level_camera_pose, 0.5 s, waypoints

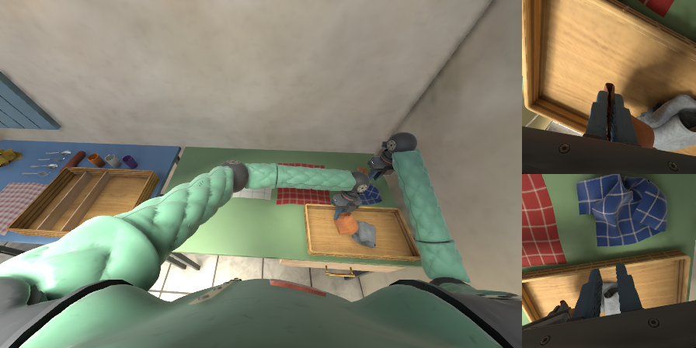R 519 656 482, 0 100 0, 100 0 1, 19. L 361 779 345, -13 95 -30, 98 17 11, 7. Base. Head 0 52. Camera 1668, 0 79 61, 100 1 0
R630664371500600500600500501019 L590695336487595470598517511007 B500500500 E500500

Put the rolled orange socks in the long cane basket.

L582707335480594471597522505006
